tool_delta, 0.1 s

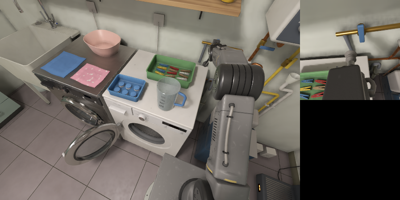R 377 452 732, 27 34 90, 96 0 -28, 40. Camera 1528, 0 81 59, 100 0 0

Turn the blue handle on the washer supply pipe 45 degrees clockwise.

R501498524501505499500
